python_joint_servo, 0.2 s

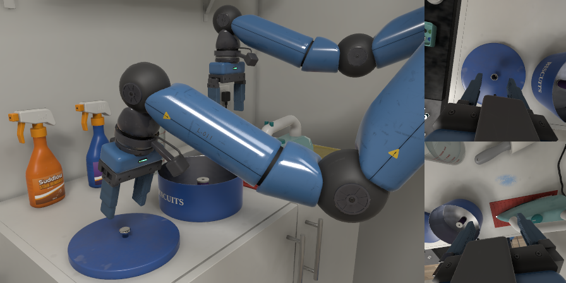R joints -21 59 53 0 -112 21, 676 10 1054, 0 0 -100, 0 -100 0, 94. L joints 24 25 95 8 -100 -21, 597 407 948, 34 0 -94, 0 -100 0, 56. Torso joints 687. Camera 104 740 1217, 63 -73 -26, -76 -65 -1
right.servo_j([-0.362, 1.024, 0.928, 0.000, -1.952, 0.362])
right.gripper.move(0.094)
left.servo_j([0.410, 0.428, 1.649, 0.140, -1.750, -0.362])
left.gripper.move(0.056)
torso.move(0.687)

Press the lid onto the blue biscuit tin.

pass
